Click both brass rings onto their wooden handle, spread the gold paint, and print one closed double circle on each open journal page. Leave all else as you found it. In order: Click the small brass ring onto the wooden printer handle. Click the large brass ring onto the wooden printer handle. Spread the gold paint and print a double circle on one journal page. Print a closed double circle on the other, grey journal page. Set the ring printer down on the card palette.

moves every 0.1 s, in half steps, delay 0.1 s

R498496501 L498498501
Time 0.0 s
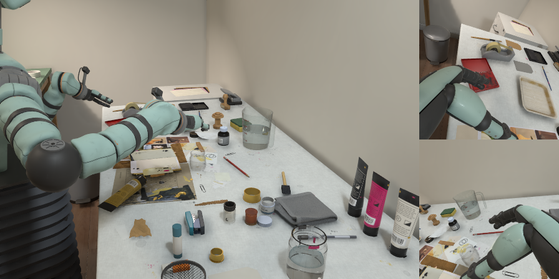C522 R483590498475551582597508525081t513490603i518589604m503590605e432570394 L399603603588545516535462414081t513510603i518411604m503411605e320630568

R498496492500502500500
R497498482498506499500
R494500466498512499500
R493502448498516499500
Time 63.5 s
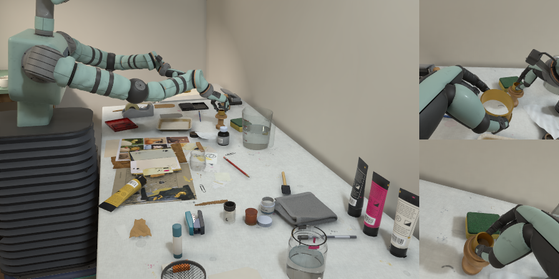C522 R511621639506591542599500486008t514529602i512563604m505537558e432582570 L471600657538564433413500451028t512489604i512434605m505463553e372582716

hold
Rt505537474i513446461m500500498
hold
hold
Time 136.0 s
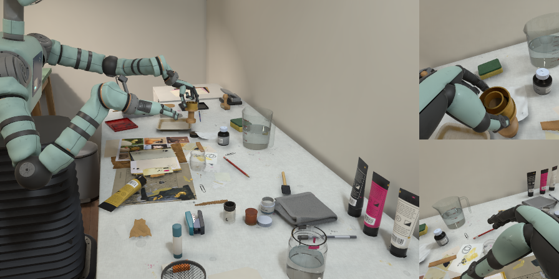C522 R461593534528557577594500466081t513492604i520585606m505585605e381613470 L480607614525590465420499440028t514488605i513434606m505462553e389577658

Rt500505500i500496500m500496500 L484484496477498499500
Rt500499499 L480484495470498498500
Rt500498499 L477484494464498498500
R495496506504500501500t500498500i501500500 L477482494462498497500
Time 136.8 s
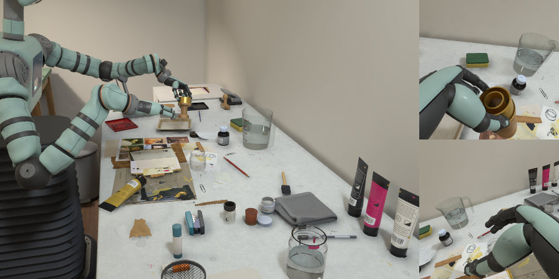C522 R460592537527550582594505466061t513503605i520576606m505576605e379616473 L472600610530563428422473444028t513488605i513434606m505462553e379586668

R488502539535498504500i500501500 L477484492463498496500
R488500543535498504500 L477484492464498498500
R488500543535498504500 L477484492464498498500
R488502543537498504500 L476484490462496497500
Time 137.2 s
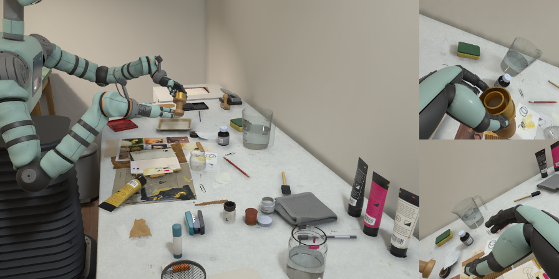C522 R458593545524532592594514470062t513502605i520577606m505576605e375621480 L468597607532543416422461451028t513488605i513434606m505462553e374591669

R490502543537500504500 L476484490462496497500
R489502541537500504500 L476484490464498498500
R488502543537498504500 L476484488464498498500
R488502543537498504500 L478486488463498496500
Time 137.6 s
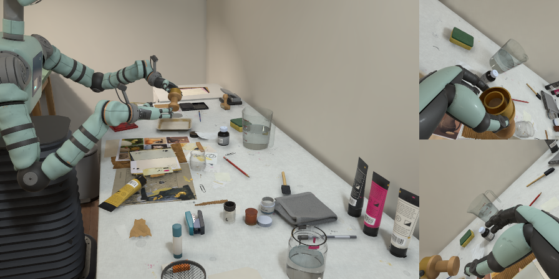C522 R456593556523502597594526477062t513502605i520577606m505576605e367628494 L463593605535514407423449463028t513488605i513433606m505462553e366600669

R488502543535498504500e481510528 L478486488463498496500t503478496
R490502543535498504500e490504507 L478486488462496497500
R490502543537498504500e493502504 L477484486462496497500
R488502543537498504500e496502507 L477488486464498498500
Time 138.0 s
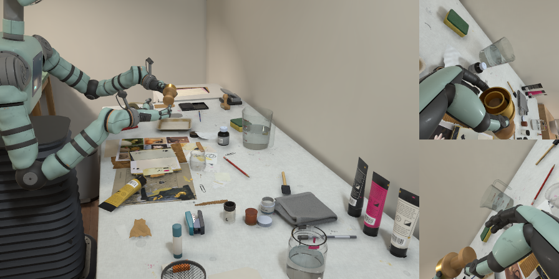C522 R454593566522477595593535487062t513502605i520577606m505576605e363630498 L458590602538486408422442477028t513488605i513434606m505462553e359609665

R488502543535498504500e497502511 L475490486464498498500
R489500541533498505500e497502520 L477494486466498497500
R489500534528498504500 L480496487472498496500
R492500523520500503500 L485498490480498497500
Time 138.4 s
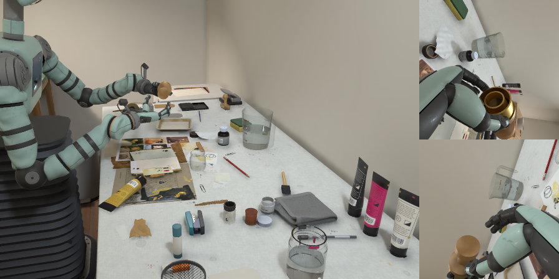C522 R452593574522456587592539497062t513502605i520577606m505576605e362630501 L454588600539464415422439490028t514488605i513434606m505462553e355615661

R496498514513500500500 L488498493487498500500
R496498507 L493498496494500500500
hold
R498498501500500500500
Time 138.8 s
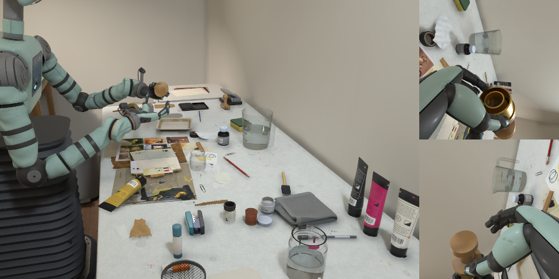C522 R451593578522447582591540502062t513502605i520577606m505576605e361631504 L452588599539455420421439496028t514488605i513434606m505462553e351618658

hold
hold
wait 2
R500496500 L499496496
hold
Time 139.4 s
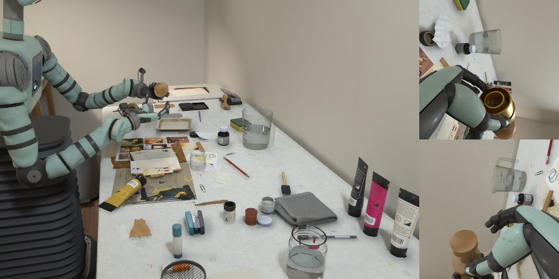C522 R451593578522447582591540502062t513502605i520577606m505576605e361631504 L452588599539455420421439496028t514488605i513434606m505462553e351618658

R498496501
hold
hold
R498494509504504501500t500502500i500496500m500495500
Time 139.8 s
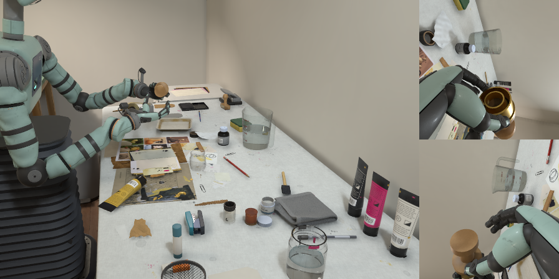C522 R451593578522447582591540502062t513502605i520577606m505576605e361631505 L452588598539455420421439496028t514488605i513434606m505462553e351618657

R499490519508506500500
R500484529512508499500i500496500m500495500
R501480533515510500500t500502500i500496500m500495500
R505480530i500496500m500495500e501496548
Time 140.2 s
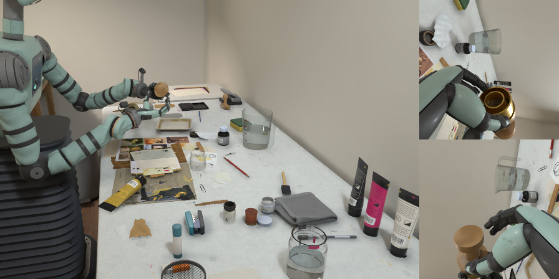C522 R452590584527440575591540500055t513504605i520572606m505570605e358631517 L452588599539455420421439496028t514488605i513434606m505462553e351618657

R505480524502502499500t500502500i500496500m500495500e516496527
R505482517t500502500i500495500m500495500e514496519
R503486512t500502500i500495500m500495500
Rt500502500i500495500m500495500
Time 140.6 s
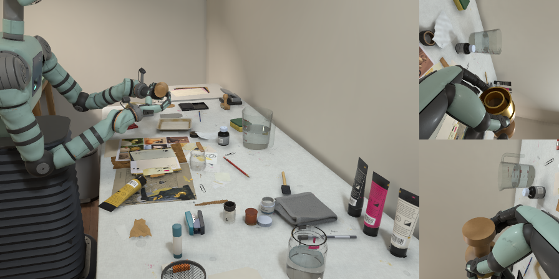C522 R453587588527439575592540499048t513505605i520567606m505565605e360631521 L452588599539455420421439496028t514488605i513434606m505462553e351618657

Rt500503500i500495500m500495500
Ri500494500m500495500
Rt500503500i500494500m500495500
Rt500503500i500494500m500495500
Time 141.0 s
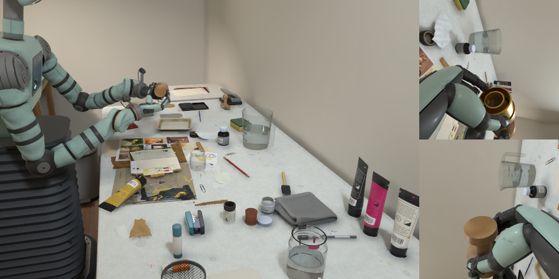C522 R453587588527439575592540499039t513508605i520560606m505559605e360630522 L452588599539455420421439496028t514488605i513434606m505462553e351618657

Rt500504500i500494500m500494500
Rt500505500i500494500m500494500
Rt500506500i500494500m500494500
R498496501t500507500i500494500m500493499
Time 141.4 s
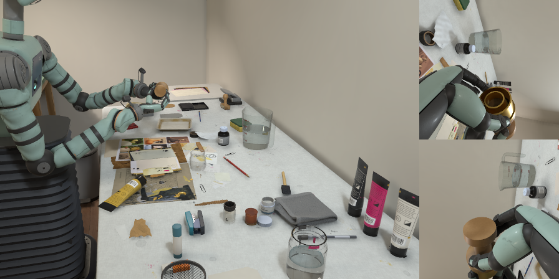C522 R454587588528439575592540499027t513514605i520553606m506554606e360630522 L452588599539455420421439496028t514489605i513434606m505462553e351618658

Rt500507500i500498500m500492499
Ri500500499m500492498
Rt500507499i499495499m499495498
Rt500513497i498491497m499493496
Rt501519494i498488496m498490494
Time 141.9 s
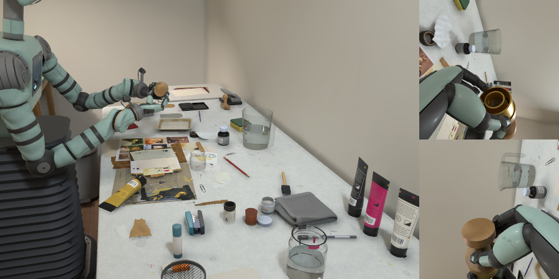C522 R454587588528439575592540499022t513517605i520551606m506552607e360630522 L452588599539455420421439496028t514489605i513434606m505462553e351618658

Rt501520495m499489495 Lt500483498i501517497
Rt502519495 Lt500494500i500506500
L498496499t500501500i500499500
Li501499500
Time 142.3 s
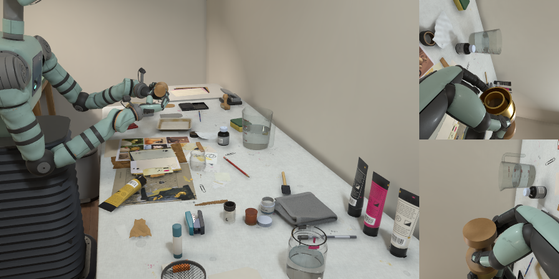C522 R454587588528439575592540499020t513518605i520550606m506551606e360630522 L452588599539455420421439496030t514490605i512434606m505462553e351618658

Rt502517496i498491497m499491496 Lt501501500i501498500
Rt502514497i498492498m499492497 Lt500502500i500498500
Lt500505500i500495500m500500501
Lt499509500i500490500m500501505
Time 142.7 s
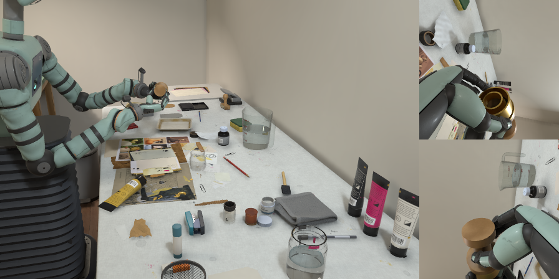C522 R454587588527439575592540499020t513518605i520550606m506551606e360630522 L452588599539455420421439496033t514492605i513431606m505462553e351618658

Ri499492497m499493497 Lt499513499i500486499m500502506
Lt499515498i500485498m500501506
Lm500500505
hold
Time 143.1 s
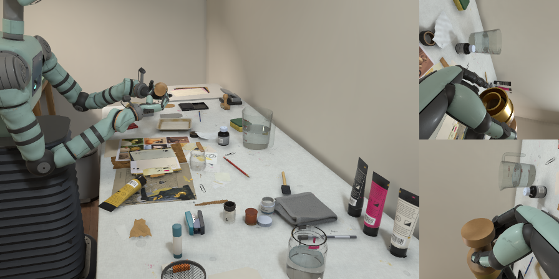C522 R454587588527439575592540499020t513518605i521550606m505551606e360630522 L452588599539455420421439496058t513509604i513413604m505464560e351618658

hold
Lm500500501
Li500499500
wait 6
L498498501
L498498507
L495502518
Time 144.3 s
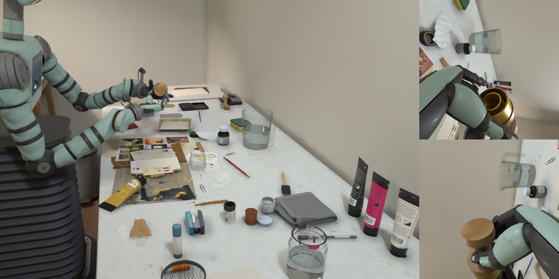C522 R454587588527439575592540499020t513518605i521550606m505551606e360630522 L452588599539455420421439496061t513511603i513411604m505464562e351618658

R497496497 L489504528
R497496490498502501500 L487508539
R498494480493504504500e496502495 L484510551504498499500
R500494465487506506500e493504490 L480508554512496499500e476476553
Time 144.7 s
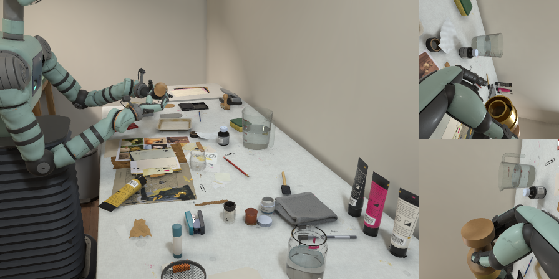C522 R453587587528440575591540498020t513518605i521550606m505551606e360630522 L451589605539455420421439496061t513511603i513411604m505464562e348616664

R499494448481510508500e491504484 L480504552519496501500e477474550
R497494434476514511500e493504471 L479500548525496501500
R497492426472516512500t502516497i498491497e504502457 L477494544531494499500
R498492423470516513500t503517496i498490496e515500446 L477492542533492499500
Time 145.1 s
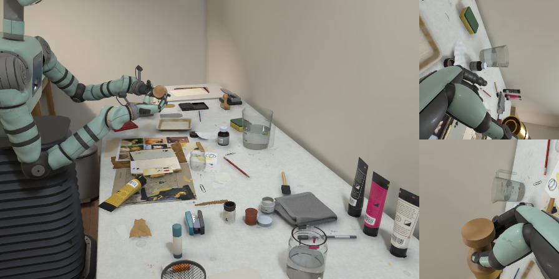C522 R454587575539456581587546483020t513518605i521550606m505551606e358631514 L446592619542469415421441483061t513511603i513411604m505464562e341610676

R501492425470516513500t503519495i497489496m500492497e525496436 L479492542534492501500
R501492425472516512500t503520495e530494437 L479492542535492500500
R501490425470516513500e525492451 L477492542535492500500
R499492425470516513500e521492467 L477492542535492500500
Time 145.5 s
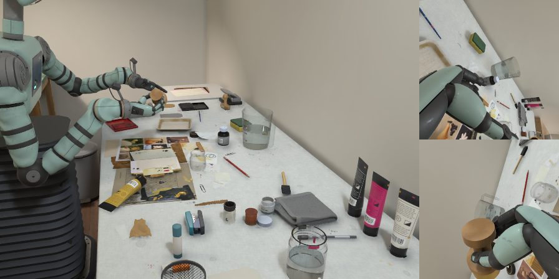C522 R455587558552480583579548462020t513518605i520550606m506551606e363630501 L441592628548492412423448463061t513511603i513411604m505464562e335604683

R500492427470516513500e518492476 L477492542535492500500
R501498425470516513500e515496487 L477494542534492501500
R500506423470514513500 L479492542534492501500
R500514421470514513500 L479492542535492500500
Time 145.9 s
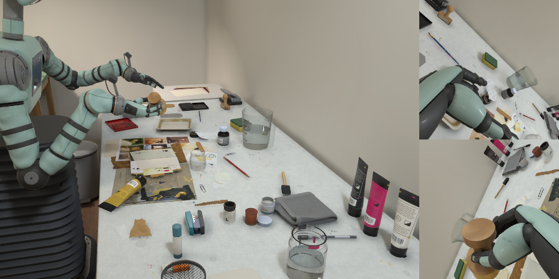C522 R455587543562501579570545444020t513518605i520550606m506551606e366629497 L437591637552513416426458447061t513511603i513411604m505464562e331599688

R501520418470516513500 L478492540535492500500
R503526418470516513500 L478494540535492500500
R502528416470516513500e497490461 L476494540535492500500
R501528416470516513500e494488458 L476494540533492499500
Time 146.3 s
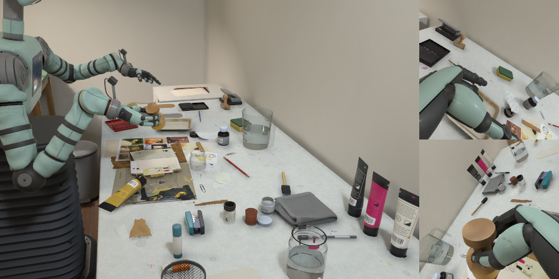C522 R456593525569524568559536428020t513518605i520550606m506551606e365628490 L433591647557535426430474434061t513511603i513411604m505464562e326592693

R501528416468516513500e493486462 L478496540533492499500
R502528416468516513500e492486465 L479496535532494501500
R502528416470516513500e492486465 L482500530525494501500
R501528418470516513500e490486467 L488500522518496499500
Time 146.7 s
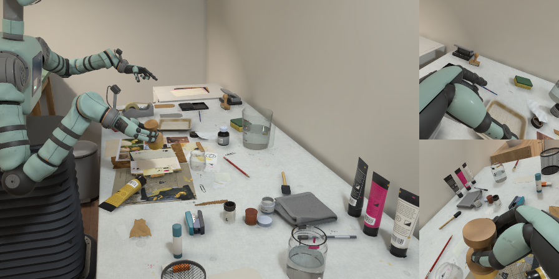C522 R457600506573546551546523414020t513518605i520550606m506551606e363625481 L428592656561552440434493426061t513511603i513411604m505464562e321586696

R502528420470516513500e491484469 L492500515513498500500
R501524427474516512500e493486471
R500520437478514511500e495488476
R500514456483508507500t502517496i499490496m499493497
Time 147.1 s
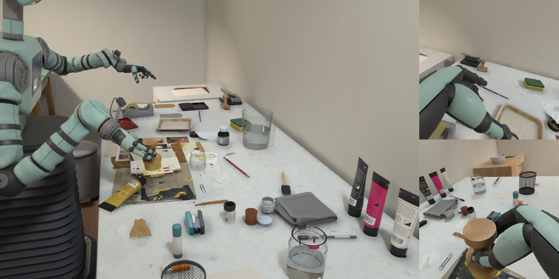C522 R457608486572563529533505406020t513518605i520550606m506551606e360621472 L427592660562557447435500424061t513511603i513411604m505464562e319584697

R498508473490506503500t502515497i499491497m499494498
R498502486496504501500
hold
hold
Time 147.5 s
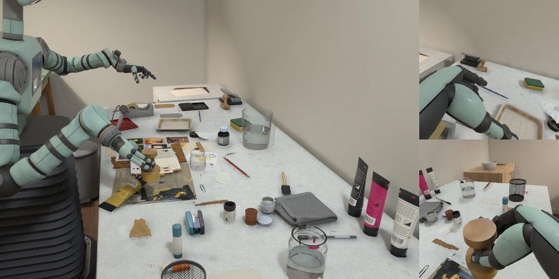C522 R458610480571567522529500404020t513517605i520550606m505551606e359620471 L427592660562557447435500424061t513511603i513411604m505464562e319584697

hold
R506504505
R514514513498498501500
R525526520
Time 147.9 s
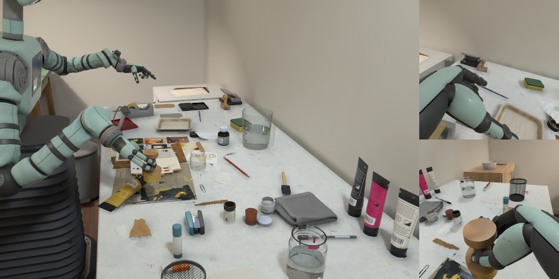C522 R459612481571567522529500404020t513517605i520549606m505551606e360620471 L427592660562557447435500424061t513511603i513411604m505464562e319584697

R533538528498498501500
R538544531498498501500e524502510
R536544529498498501500t502517496i498491496
R527540521t502519495i498490496m500493497
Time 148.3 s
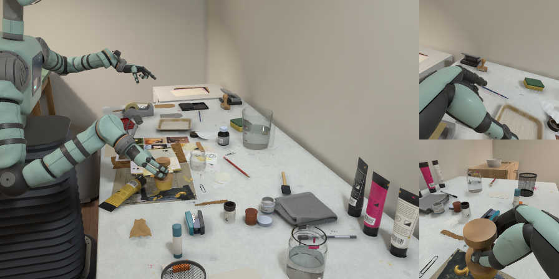C522 R467621487570568521531498405020t513517605i520549606m505551606e364621474 L427592660562557447435500424061t513511603i513411604m505464562e319584697

R516536512499498498500t502520495i498489496m500492497
R506526505t502517496i498490497m500493497
R498518501t502516497i498491497m499494498
R498510501t502515497
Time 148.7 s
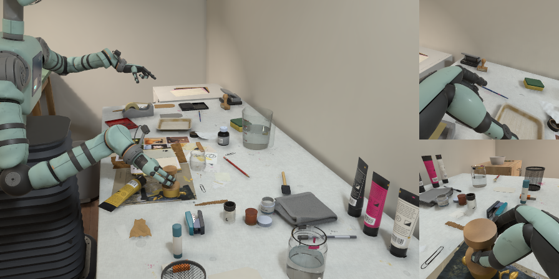C522 R470629490571568522532497405020t513518605i520549606m506551606e366622475 L427592660562557447435500424061t513511603i513411604m505464562e319584697

R498504499
hold
Rt502516496m500494497
Rt502518495i498490496
Rt502520495i498489496m500493497
R501498498t501515497i498492497m500495498
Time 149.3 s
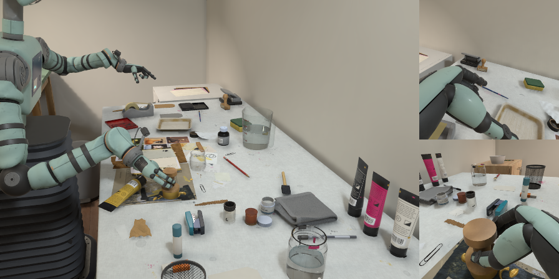C522 R470630490571568522532497405020t513517605i520549606m505551606e365622475 L427592660562557447435500424061t513511603i513411604m505464562e319584697

R505498490
R511500482i498491497e513490486
R521500479i499492497
R528498481t501516496i499491497
